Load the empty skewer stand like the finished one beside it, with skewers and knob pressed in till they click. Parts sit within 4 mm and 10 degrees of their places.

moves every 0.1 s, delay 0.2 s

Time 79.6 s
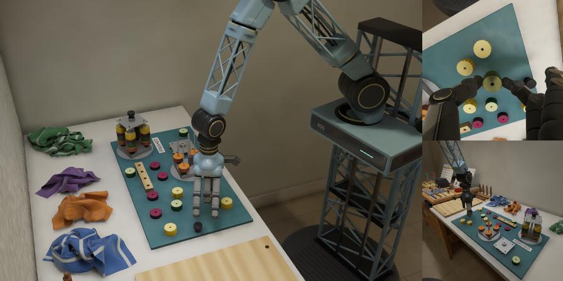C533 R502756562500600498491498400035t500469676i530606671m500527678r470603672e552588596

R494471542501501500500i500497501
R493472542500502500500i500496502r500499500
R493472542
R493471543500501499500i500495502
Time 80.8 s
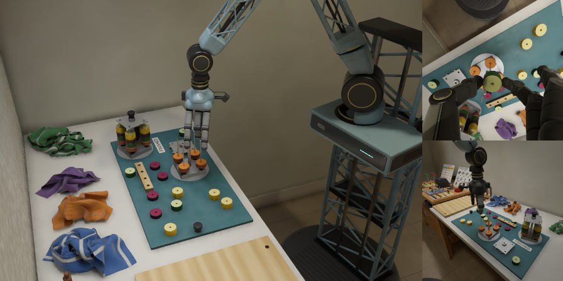C533 R494729609500600498487498401035t500469676i530595676m500527678r470595676e572575624

hold
hold
R500503500501500498500
R500507500501500496500
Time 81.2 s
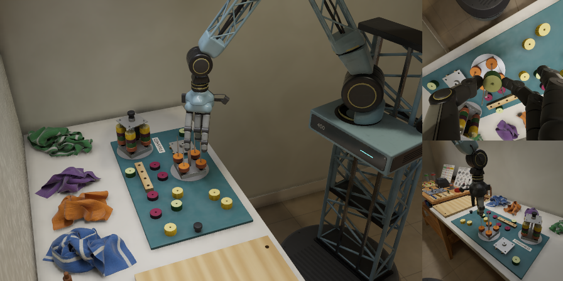C533 R494730609500600498487498401035t500469676i530595676m500527678r470595676e571575624

R499513500501500496500
R499517500
R500527500
R500535500
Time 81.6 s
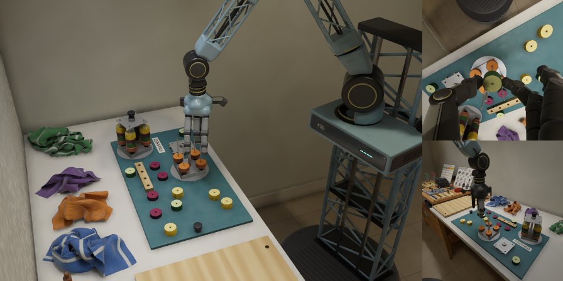C533 R494735609504600499486500401035t500469676i530595676m500527678r470595676e565579624

R500542500
R501543500500500500500t500504499m500494499
R501534500t500501500m500498500
R501522500t500499500m500501500
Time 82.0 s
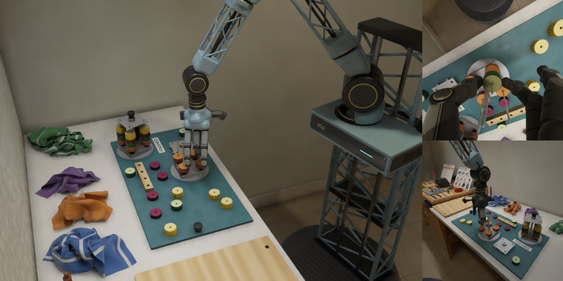C533 R494752609505600499486500401035t500469676i530595676m500527678r470595676e554587624

R501509500
Rt500499500
Rt500499500m500501500
R500500500t500497500m500503500
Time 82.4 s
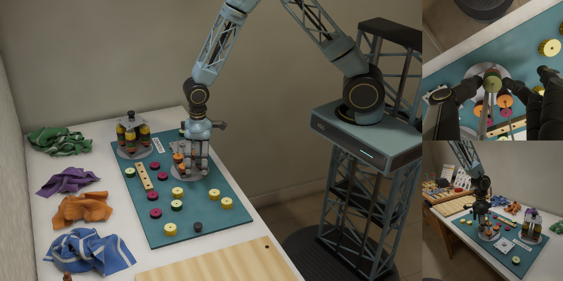C533 R494758610504600499486500401038t500468676i530595676m500529678r470595676e550590624

R500499500t500494500i500510495m500506500r500510495
R500490500t500496500i500517491m500505500r500517491
R500477500i500520488m500503500r500517490
R500462500i500516489r500516489
R500451500500499500500i500513490r500514489
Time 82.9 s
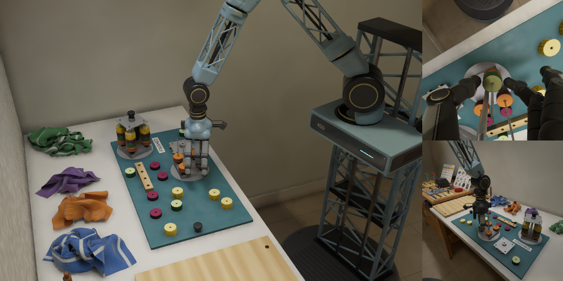C533 R494755610504600499486500401047t500464676i530607671m500534678r470606670e553588624

R499446500500497500500i500510492r500511492
R496447499500495500500t500499500m500501500r500507495
R482459499500494500500t500498500m500502500
R466476498499494500500r500501499
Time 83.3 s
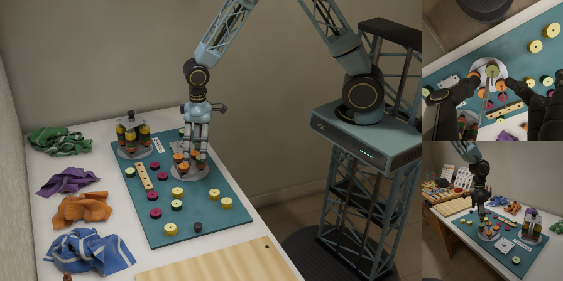C533 R494735610503600500489500401048t500463676i530622659m500534678r470623658e568577624

R454498498499494500500t500499500i500501499
R450514498500494500500
R449522497500494500500
R449523497500494501500
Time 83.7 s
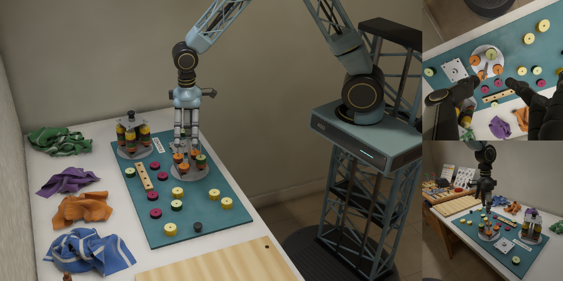C533 R479727609503600499498499400051t500462676i530624657m500536678r470623658e560583625

R449523498500494502500
R450523497500494502500e463537505
R450523497500494502500
R449524498499494502500
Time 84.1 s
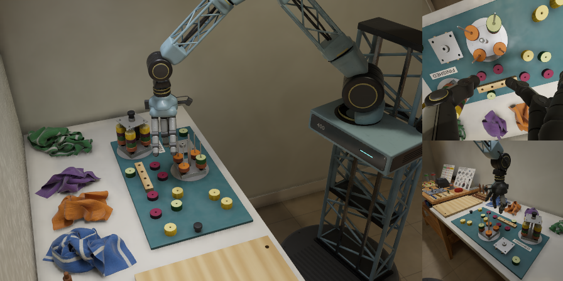C533 R458736607503600499507499400051t500462676i530625657m500536678r470623659e543598627

R450525498499495502500
R452526497500495502500
R460532497500494502500
R470536498500494502500
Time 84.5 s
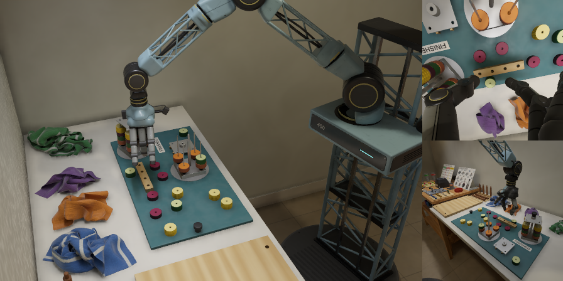C533 R437746606502600498515498401051t500462676i530625657m500536678r470623659e529616627

R483533500
R493525500
R500513500
R501505500500499501500
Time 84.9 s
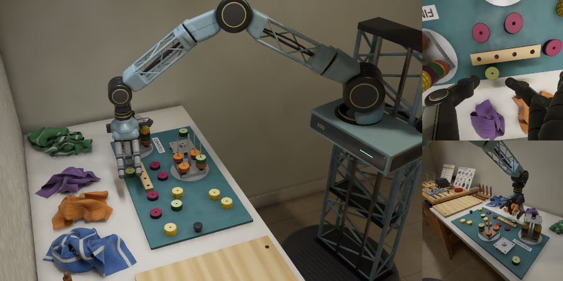C533 R426759606502600498521498402051t500462676i530625657m500536678r470623659e521630626

hold
hold
R500506499
R500512499
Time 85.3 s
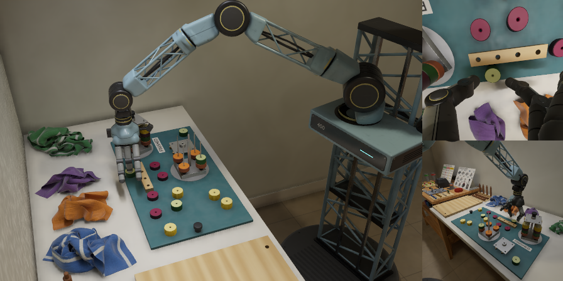C533 R426761605501600498522498402051t500462676i530625657m500536678r470623659e521630626

R501519499
R500519499t500502500m500498500
R500516499t500506500m500495500
R500511500t500509500m500491500
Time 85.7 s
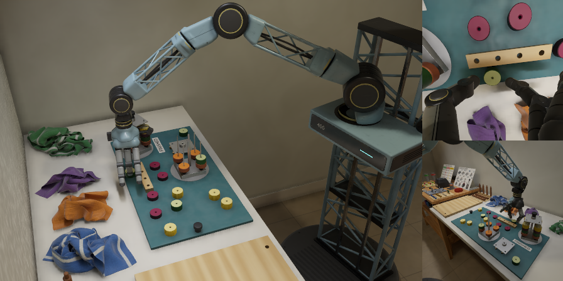C533 R427767605501600498522498402051t500462676i530625657m500536678r470623659e519634626

Rt500507500m500490500
Rt500503499i500498501m500495499r500501499
Rt500506498i500493506m500492497r500497502
Ri500493506r500493506
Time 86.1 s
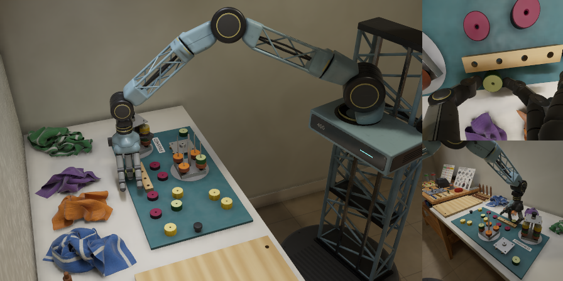C533 R426771605500600498522498402036t500469676i530625657m500528678r470623659e519635626

R500499499t500507498i500492506m500492498r500491507
R500491500500502500500t500506499i500492506m500493499r500493505
R502481500500505500500i500492506r500494504
R509468502500510500500i500492505r500494504
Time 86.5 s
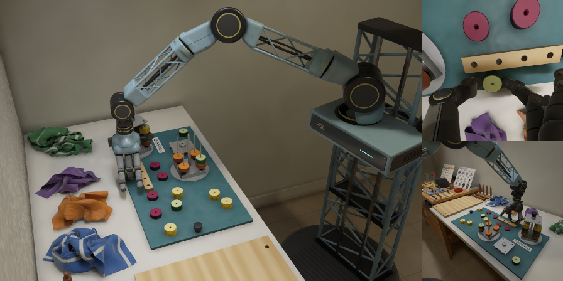C533 R426771605501600498522498402034t500470675i530616664m500527677r470614666e519635626

R517462505500515500500i500492505m500492498r500494504
R526461508500518500500t500506499i500492505m500491498r500494503
R533466510500519499500i500492505r500497502
R536470510500519499500i500492504r500497501
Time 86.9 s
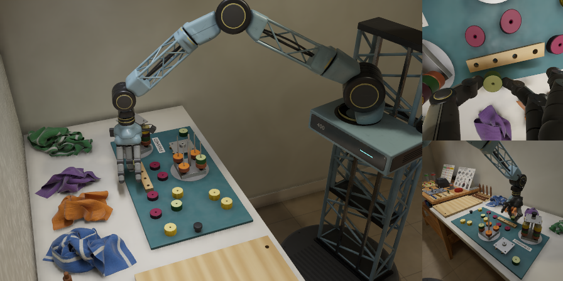C533 R431757606500600498505499400034t500470675i530607670m500527678r470606671e526620625

R538471511500519499500i500494503r500496502
R538471511500519500500i500496502r500497501
R538471511500519499500i500496502r500496502
R538472510500518499500
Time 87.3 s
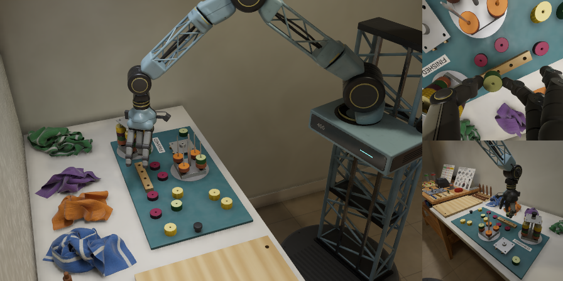C533 R446745611499600498477498403033t500471676i530598675m500527678r470601674e539602625

R538473510500518499500r500496502
R537474510500518499500
R534478509500516499500
R525490507500512499500
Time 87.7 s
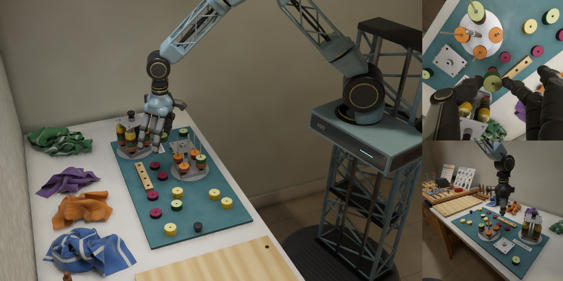C533 R462733616498600499452498413033t500471676i530595676m500527678r470598675e553588623

R515501505500507499500
R506505502500503499500
hold
R501499500500500499500
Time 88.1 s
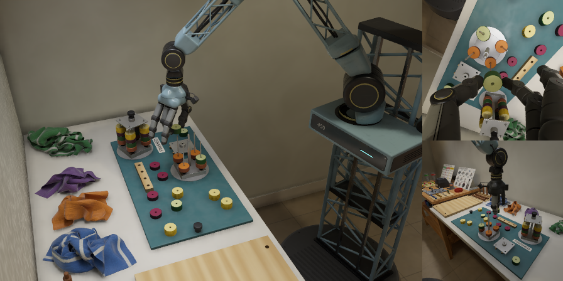C533 R472730618498600499439498421033t500471676i530595677m500527678r470597676e558583622

hold
R499500500
R499501500
R500504500498500500500
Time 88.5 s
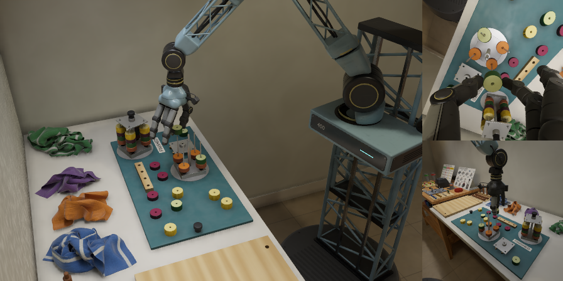C533 R472730618499600499438498421033t500471676i530595677m500527678r470597676e558584622

R500508502496500500500
R500513502496500499500
R500518501
R500527500
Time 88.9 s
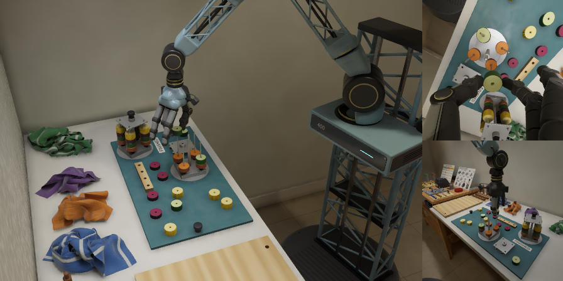C533 R472732619500600495438496421033t500471676i530595677m500527678r470597676e556586625

R501536500
R500542500
R500542500t500504499m500494498r500499500
R501533500t500501500m500498500
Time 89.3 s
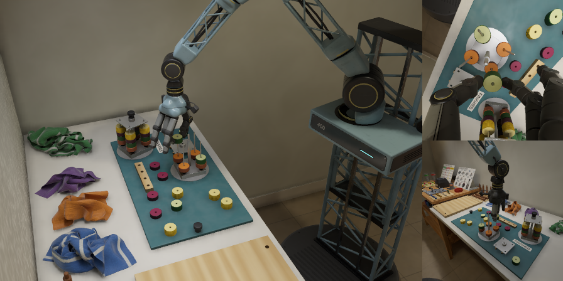C533 R472745619501600494438496421033t500471676i530595677m500527678r470597676e549592627

R501521500t500499500m500501500r500501500
R500509500r500501500
R501503500t500499500
Rt500499500m500501500
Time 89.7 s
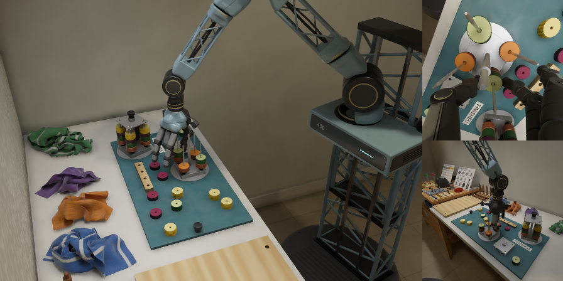C533 R472757619501600494439496421036t500470676i530595677m500529679r470597676e543598627

R500500500t500497500m500503500
R500499500t500493500i500510495m500506500r500509495
R500490500500503500500t500494500i500517491r500516491
R500479501500506501500t500496500i500523486m500503500r500516490
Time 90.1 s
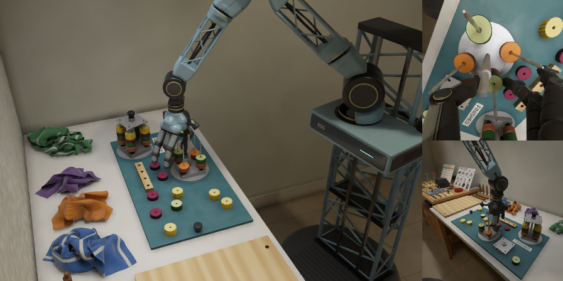C533 R472758619500600494439496421040t500468676i530595676m500531678r470597676e543598627

R500467508501510501500t500499500i500519487r500515490
R501461518501514500500i500511492r500512491
R501466531501517499500i500507494r500510492
R501477543500517499500t500499500i500504496m500501500r500506495
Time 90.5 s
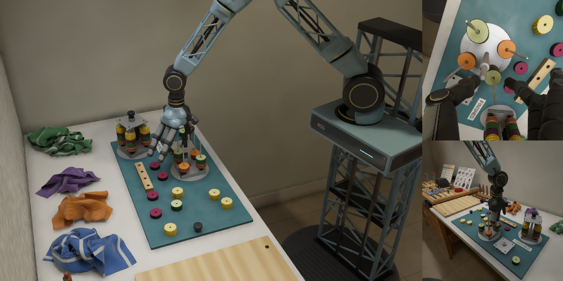C533 R472748621499600495430495428048t500463676i530619662m500535678r470616664e550591626

R501486549500517500500i500503497
R501490552501517500500r500502498
R501491551501517500500t500499500
R501492551501517499500
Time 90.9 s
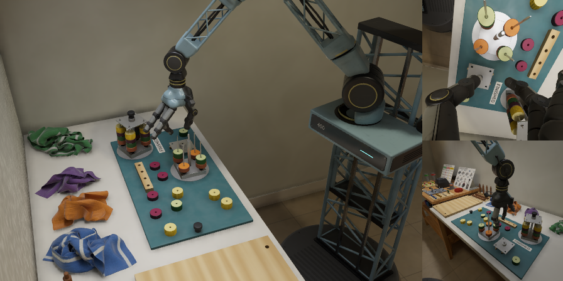C533 R472738639498600496415496448049t500463676i530624658m500535678r470624658e555588631

R501492552501517499500
R501493552501517500500e502504517
R501501549501517500500e498508518
R502512546501517500500
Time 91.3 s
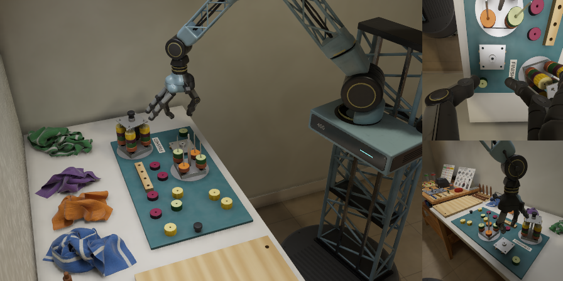C533 R472735661498600497404497471050t500462676i530624657m500535678r470624657e556589637

R501529532502516499500
R500542517502516500500
R500548505501516500500
R501545501501515500500
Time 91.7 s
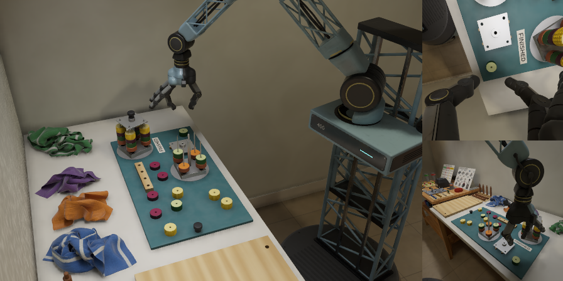C533 R473742678498600499400498495050t500462676i530624657m500535678r470624657e550596643

R501535499501510500500
R500524498501505500500
R500511499
R500504500
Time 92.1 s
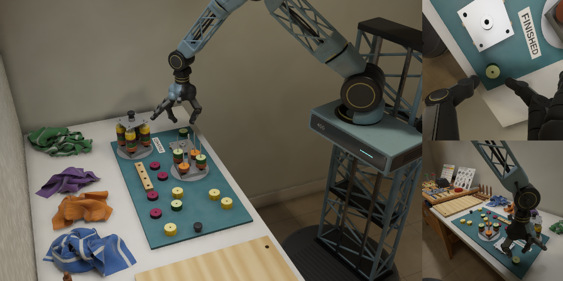C533 R472759678498600500401498514050t500462676i530624657m500535678r470624657e542605643

hold
hold
R500506500
R500512500
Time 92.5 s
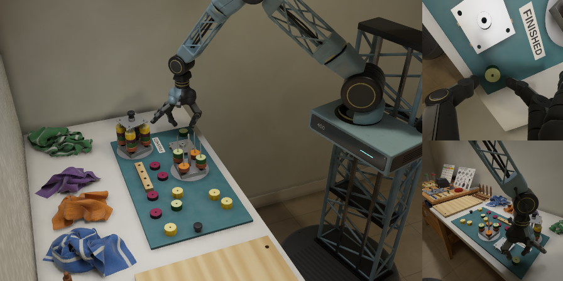C533 R472761678498600501401498514050t500462676i530624657m500535678r470624657e541605643

R499518500
R499520500t500502500m500497500
R500517500t500506500m500494500
R500511500t500509500m500491500
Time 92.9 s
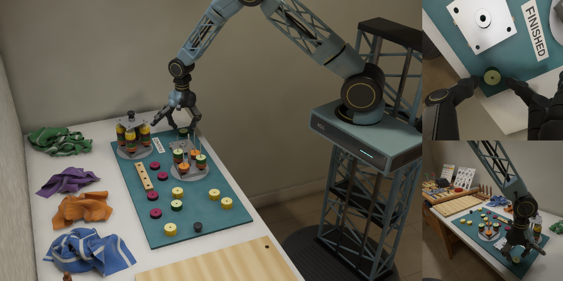C533 R472767678498600500401498514050t500462676i530624657m500535678r470624657e538610644

Rt500506500m500494500
R500501500t500506500m500494500
Rt500501499m500497499
Rt500504499i500498502m500493498r500498502
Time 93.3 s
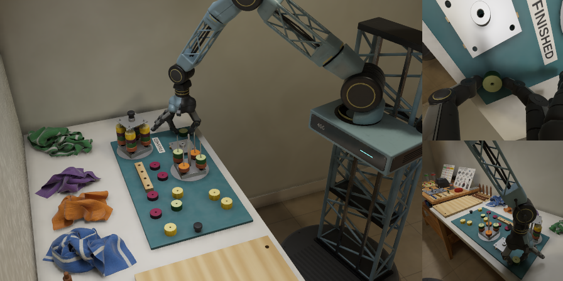C533 R472771678498600501401498514037t500469676i530624657m500529679r470624657e537612645

R500499500t500506498i500493506m500490497r500493506
R501492497500501500500
R502483493500503500500t500507498i500492506r500492506
R505474481500505500500i500492506r500492506
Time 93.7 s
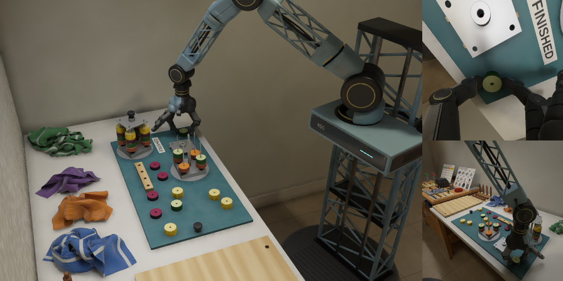C533 R472770678498600500401498515034t500469676i530619662m500526678r470619662e538611644

R509469470500507500500i500492506m500491497r500492506
R510467462500508500500i500492505r500492505
R511468460500509500500i500492505r500492505
R511469459500509500500i500492505r500492505
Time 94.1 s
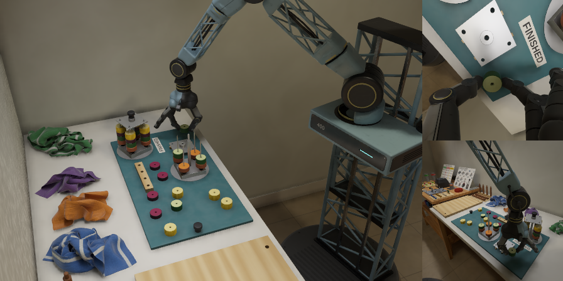C533 R475758667498600501403498524033t500470676i530610668m500526678r470610668e543600635

R510469459500509499500i500492505r500492505
R511469459500509499500i500492504
R511469459500509499500
R511469459500508499500
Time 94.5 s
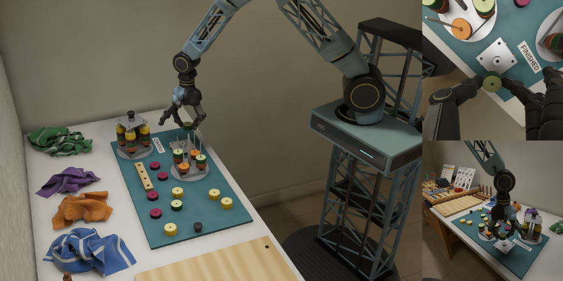C533 R480745650498600501407497537033t500470676i530600674m500526678r470601674e552589621

R511470459500508499500i500496501
R510473461500508499500
R509477465500507500500
R506488475500505500500
